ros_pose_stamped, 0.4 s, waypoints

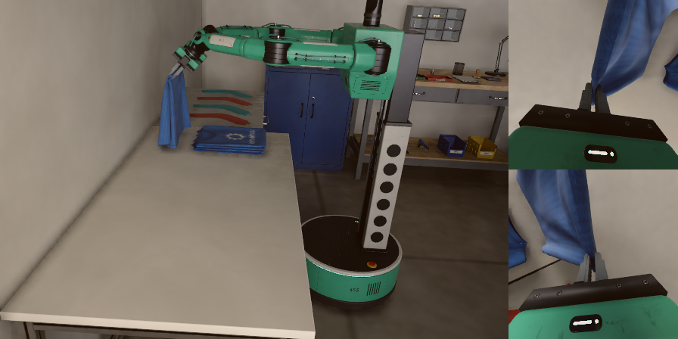R 914 -69 347, 67 3 -74, 74 2 67, 8. L 917 132 345, 67 2 -74, -74 -2 -67, 8. Base. Camera 496 1968 731, 2 -91 -40, -100 -4 5
right_pose: {position: {x: 0.9145, y: -0.0687, z: 0.3466}, orientation: {x: 0.648, y: 0.672, z: 0.262, w: 0.246}}
right_gripper: {position: 0.0080}
left_pose: {position: {x: 0.9175, y: 0.1323, z: 0.3453}, orientation: {x: -0.670, y: 0.650, z: -0.248, w: 0.259}}
left_gripper: {position: 0.0076}
base: {forward: 0.0000, left: 0.0000, turn_left: 0.000}

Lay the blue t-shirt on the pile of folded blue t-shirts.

right_pose: {position: {x: 0.9049, y: -0.0691, z: 0.3347}, orientation: {x: 0.648, y: 0.672, z: 0.262, w: 0.246}}
right_gripper: {position: 0.0076}
left_pose: {position: {x: 0.9081, y: 0.1330, z: 0.3338}, orientation: {x: -0.670, y: 0.650, z: -0.248, w: 0.258}}
left_gripper: {position: 0.0041}
base: {forward: 0.0005, left: 0.0006, turn_left: 0.000}
